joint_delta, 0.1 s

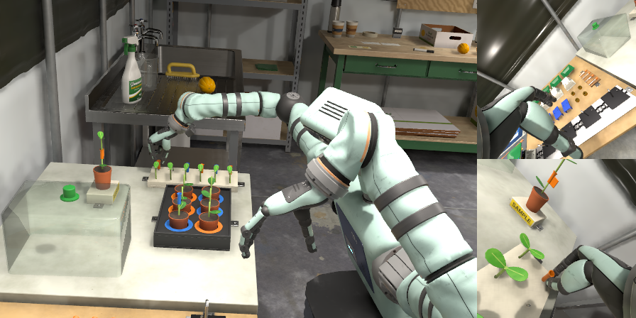R joints 93 108 -74 89 114 -61 31, 589 -524 46, 0 0 -100, 99 -12 0, 0, tips 13 32 104, 14 45 106, 5 37 57. L joints 158 106 -79 119 154 -128 95, 410 302 278, 0 0 -100, -100 0 0, 81, tips 13 10 103, 18 -89 104, 3 -90 105. Torso joints 86. Base. Camera 584 955 704, -14 -91 -40, -99 13 7

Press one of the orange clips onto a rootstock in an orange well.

R522502523500514445521500t501505498i501495498m500500500 B500500500
